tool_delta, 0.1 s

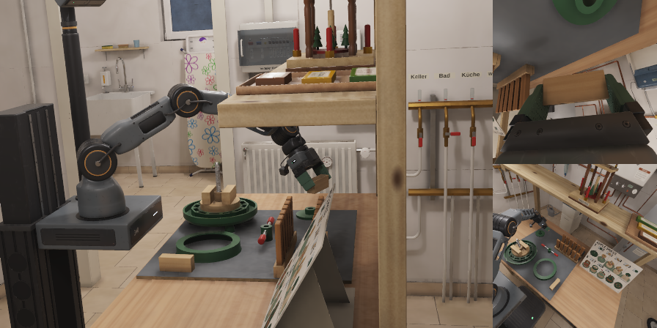R 192 517 1948, 48 80 -36, 59 0 80, 89. Base. Camera 657, -1 22 97, 100 6 0

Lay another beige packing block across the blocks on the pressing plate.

R535493465512500515489 B500500500
